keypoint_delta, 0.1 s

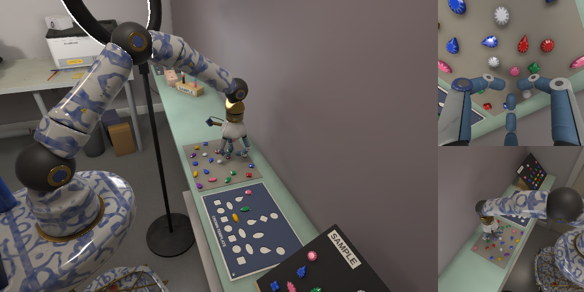R 55 596 737, -1 100 -2, 77 2 64, 23, tips 0 -19 132, 17 10 132, -17 10 132. Base. Camera 1467, 1 60 80, 100 -1 0

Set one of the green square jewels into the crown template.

R494503535504501506499500498t500501500i500500500m500500500 B500500500
